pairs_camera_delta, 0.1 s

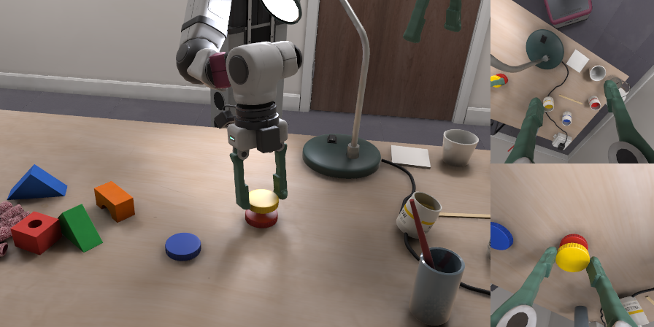R 27 50 862, 7 94 34, 89 -21 40, 52. L 326 -233 910, -2 86 51, 80 -29 52, 100. Camera 533, 2 -86 -51

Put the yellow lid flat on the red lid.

R: position x=-1 y=+8 z=+5 rotation rx=-0.1 ry=+0.1 rz=-0.2 grip=-10 | L: position x=+0 y=+0 z=+0
